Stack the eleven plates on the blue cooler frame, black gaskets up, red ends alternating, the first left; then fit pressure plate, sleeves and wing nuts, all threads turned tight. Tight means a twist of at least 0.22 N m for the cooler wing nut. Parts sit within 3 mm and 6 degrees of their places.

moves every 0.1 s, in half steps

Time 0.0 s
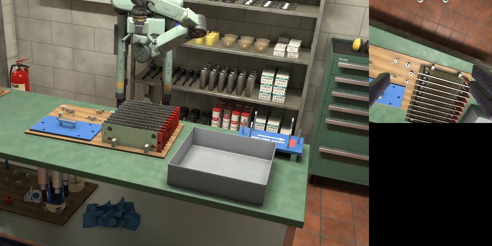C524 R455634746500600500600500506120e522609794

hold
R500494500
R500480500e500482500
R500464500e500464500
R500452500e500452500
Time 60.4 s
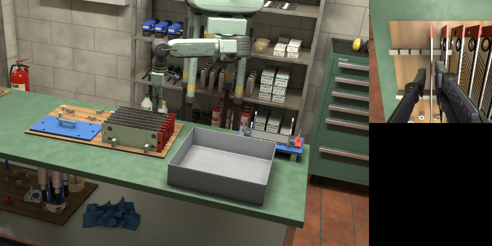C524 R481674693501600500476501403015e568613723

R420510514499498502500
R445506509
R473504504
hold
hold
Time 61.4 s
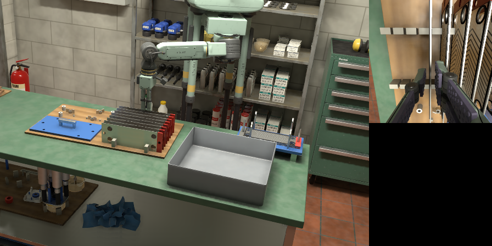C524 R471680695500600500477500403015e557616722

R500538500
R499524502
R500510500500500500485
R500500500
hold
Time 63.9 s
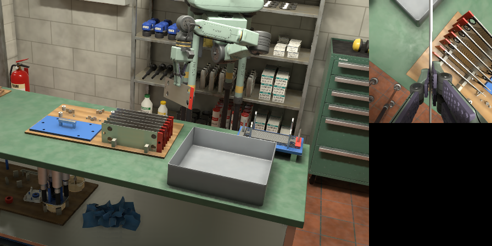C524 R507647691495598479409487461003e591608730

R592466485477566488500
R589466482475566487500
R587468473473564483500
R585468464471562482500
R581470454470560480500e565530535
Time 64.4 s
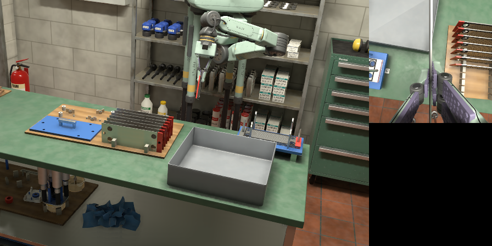C524 R529639685490591460402498519003e612611740

R584474447468560479500e566536537
R589482448467558476500
R592490449467556473500
R599500455463556471500
R599510462462552469500
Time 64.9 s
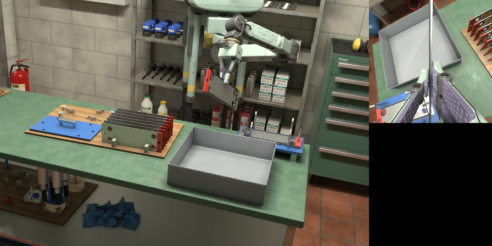C524 R553636672484579441426530560003e630622752

R601520472461548468500
R604528478460548465500
R602536486461544463500
R603542493460542461500
R599548505456540459500
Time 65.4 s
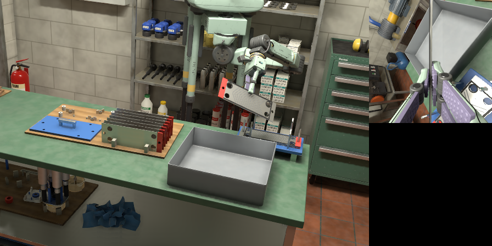C524 R579645668479560423469571563003e646642774

R595552514456536459500
R591558521455530460500
R586562525457526466500
R582566534456518477500
R571566537459512487500
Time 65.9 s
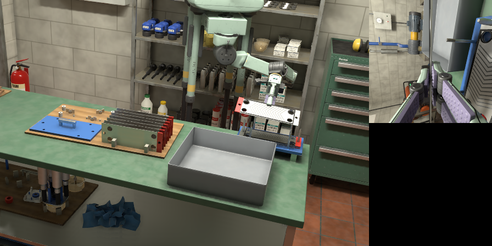C524 R602661675474532409504594533003e649670806

R553562533466506496500
R540556523476502499500
R522542514
R509528505496500500500e487520516
R500514500e495510504
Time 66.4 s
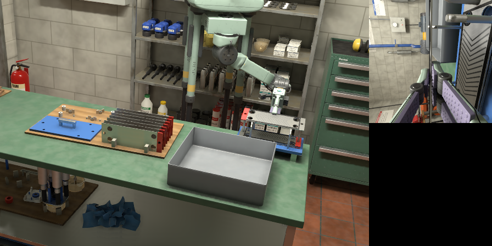C524 R609672679472519406505598518003e641686822

Re499504502
hold
hold
R499502502
R499506502500502500500
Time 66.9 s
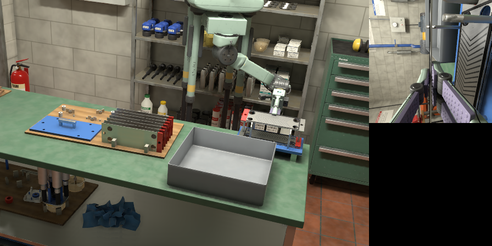C524 R608672679472519406505598518003e641686822

R501510503
R501514503
R499522502
R499528502
R500534500
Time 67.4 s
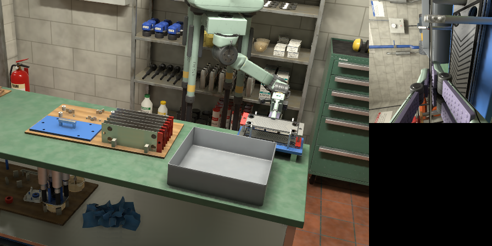C524 R608678680472519406506598518003e640687824

R500538500
R500544500e487520507
R500542500e487520507
R500534500
R500522500
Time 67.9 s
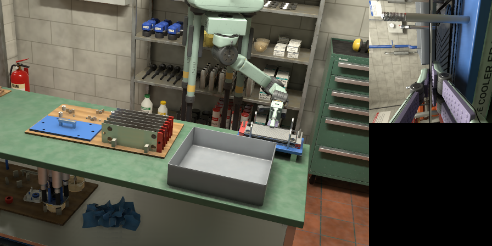C524 R608688679472519406505598518003e637692825

hold
R500502500500500500510
R500496500500500500506
R501494503
R505496516
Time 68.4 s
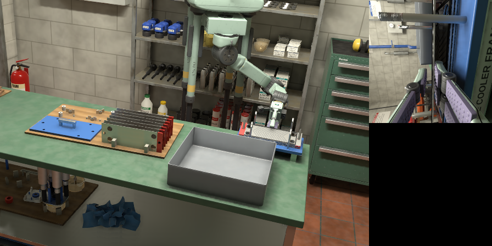C524 R608688680472519406505598518012e637692826

R510498532
R511500540
R512500538
R508500523
R502500508
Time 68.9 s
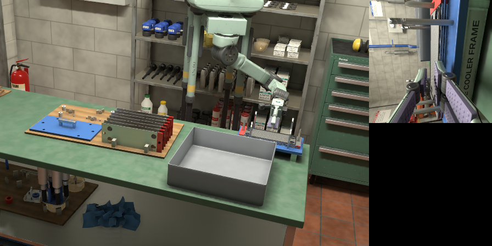C524 R611688688472519406505598518012e636688835

hold
hold
R500484504
R502464508
R503436515502500501500
R498416512506500501503
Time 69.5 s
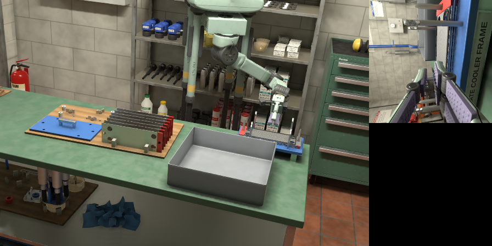C524 R611681689472519406505598519012e638685835

R479410493518496505500
R458420469529494509500
R435440447538488518500
R421460440544480528500
R410476443544474537500
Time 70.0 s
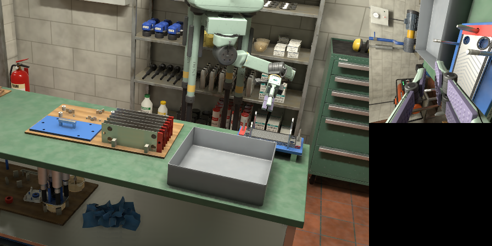C524 R599663681475541412491589545015e649668812

R404488454544468541500
R397496464542464545500
R391500474542462545500
R382504483542458545500
R379504493541456542500
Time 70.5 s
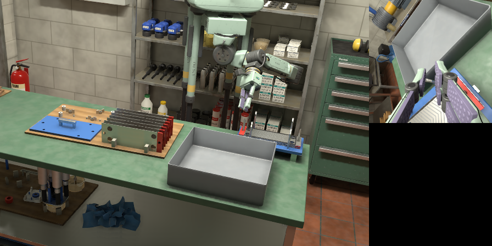C524 R572661672480564426445555563015e646656775

R381506507538454538500
R384508518538452536500
R385510529537450533500
R391510535535448532500
R397512545536444530500
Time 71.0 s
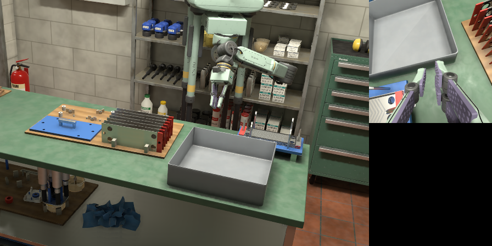C524 R542663677486581443411515542015e628647746

R403514550536442530500
R409516552533442527500
R410516545533440524500
R412516530531438519500e426428456
R411514518532438517500e423424461
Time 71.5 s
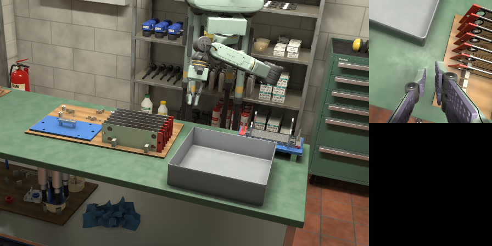C524 R518668688492593463401488491015e607640729

R411512510528436515500e417442465
R405516504528434515500e405462466
R403516499526432511500
R403512499524432510500
R403514499523432508500
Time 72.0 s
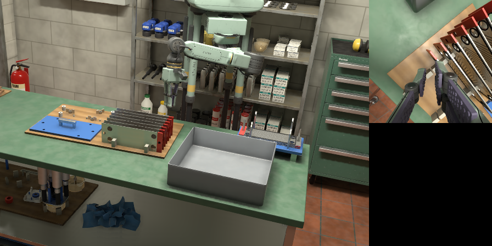C524 R494671690497599484426487435015e581630721

R406514498520434504500
R406514498519436503500
R411514498515440501500
R434510497511452501500
R455506499506466501500
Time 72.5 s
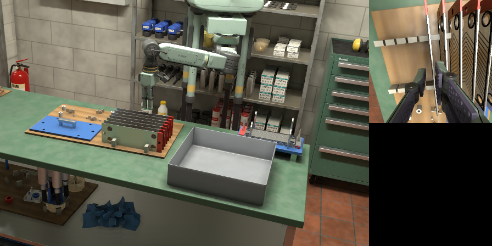C524 R472674689501600499470499405015e555630719

R480502499
R494502499
R501502498500500500500
hold
R500500500
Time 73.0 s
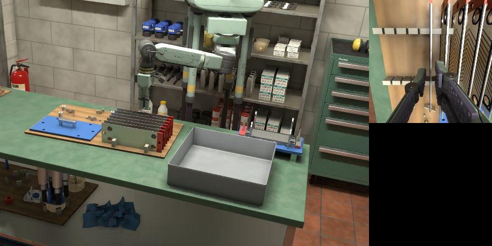C524 R469675689500600500477500403015e552631719

R500502500
R500510500499500502500
R500522500
R500534500
R500540500
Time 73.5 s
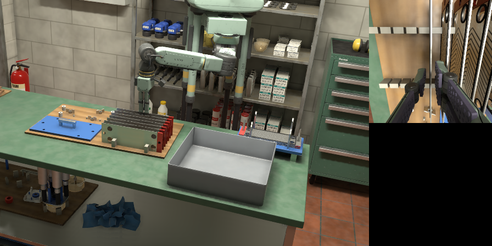C524 R469680689500600500477500403015e553633719

R500536500
R500524500
hold
R500504500498500499485
hold
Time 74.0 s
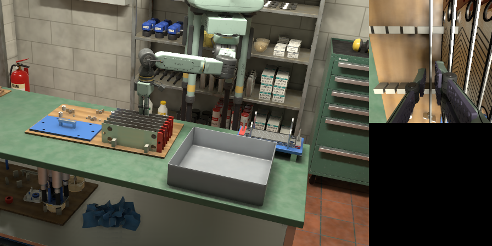C524 R469684689500600499477499403012e554635718

hold
hold
hold
hold
hold
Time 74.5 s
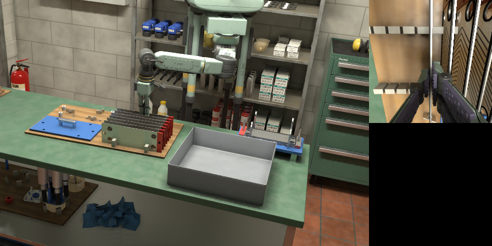C524 R469684689500600499477499403003e554635718

hold
R500496500
R500482500
R500462500
R500432500
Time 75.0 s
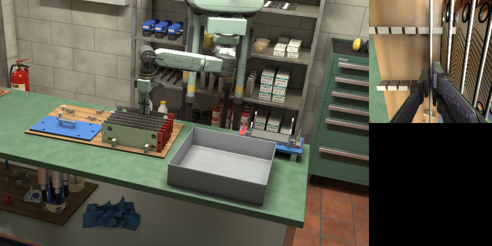C524 R469679689500600499477499403003e553633719

R500406500500502500500e492440511
R500402500499510502500e491434513
R500410500496522500500
R501436503494540499500
R499460502491554500500
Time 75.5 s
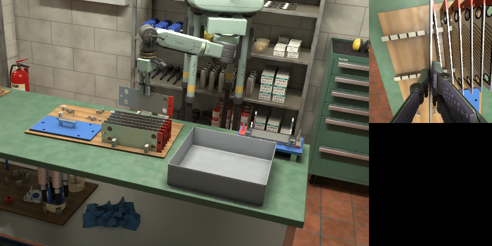C524 R469659689499600496457496410003e551620721

R500472500488564498500
R500476500484568496500
R500480500482570495500
R500480500480570496500
R502480501479568493500
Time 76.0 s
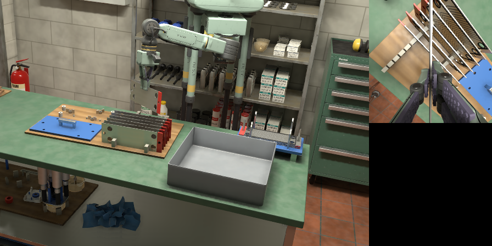C524 R469653689496598482413488452003e555617722

R502478501475566491500
R500480500474564489500
R500480500473564486500e520494501
R500480500470562484500e519500499
R500480500467562480500e522496501
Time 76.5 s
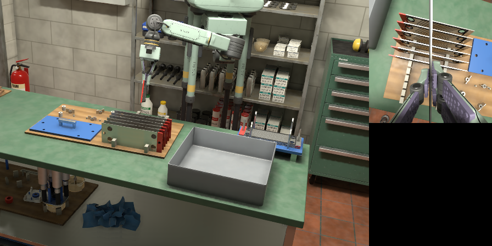C524 R469648689492592461401495509003e561614723

R500482500467560478500
R500486500465558477500
R500492500464554474500
R500498500463552471500e521488507
R500508500462550469500e517500502
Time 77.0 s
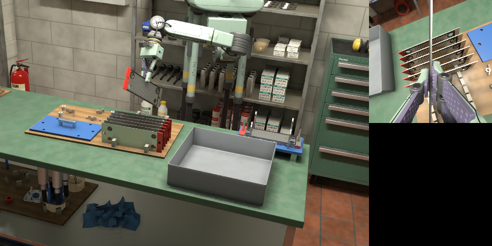C524 R469646689488580441416524549003e566610724

R501516498461548468500e514518494
R500526500458546464500e512524490
R500534500457542461500e507514495
R500542500458538460500e504522493
R500546500456536459500e498516495
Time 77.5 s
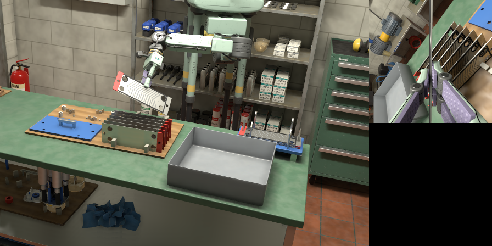C524 R469654689483556419459570558003e569614723

R500552500454532458500
R500554500453528457500
R499564502448522461500
R499570502446516469500
R499572502450510478500e429518497
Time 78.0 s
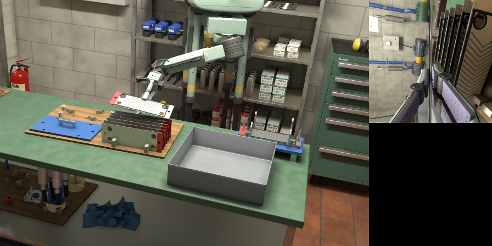C524 R469670689478522405497597523003e561615722

R499568502457506486500e413504506
R500552500473504495500e420488514
R500538500486502497500e442488512
R503524499e469496506
R503516499e485502503
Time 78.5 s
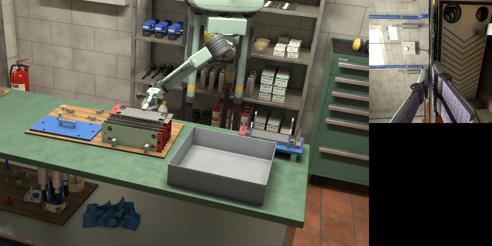C524 R469681689477506403501600506003e545615724

R500508500
hold
hold
hold
R500500500500500500520
hold
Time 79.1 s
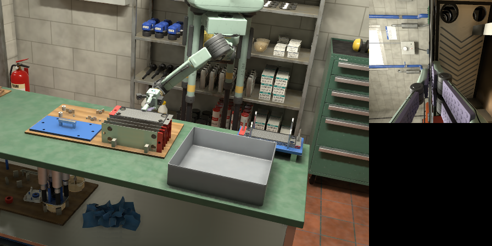C524 R469682689477507403501600507003e544615724

hold
hold
hold
hold
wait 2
R502502501
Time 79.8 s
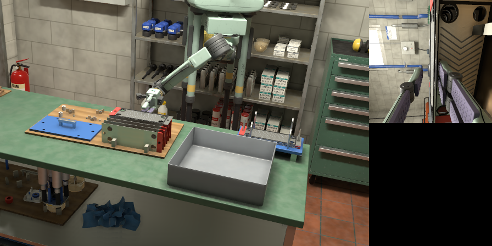C524 R469682689477507403501600507026e544615724

R502502508
R506500519500500500540
R506494531505500498540
R508486536513500498540
R507474529529498493540
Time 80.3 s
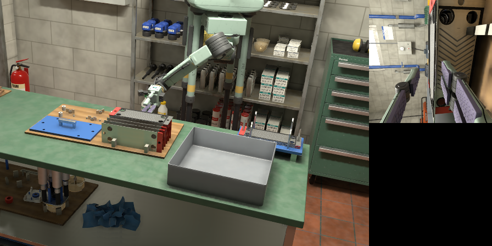C524 R471680695477513404503599513040e545613725

R504466514544498489540e579466501
R499462493555500486540e607496491
R495468475562500485540e605536481
R491472461565500485540e581556480
R491476457565502485533e546544486
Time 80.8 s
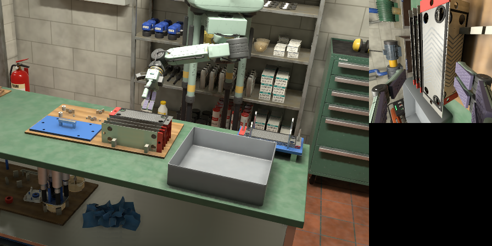C524 R470672691483562423514579560084e566615722

R491484457565502485500e511524492
R490488459567500485500e480516494
R489498465567500485500e461522493
R491506470565502485500e443528492
R493510474562502485500e429520497
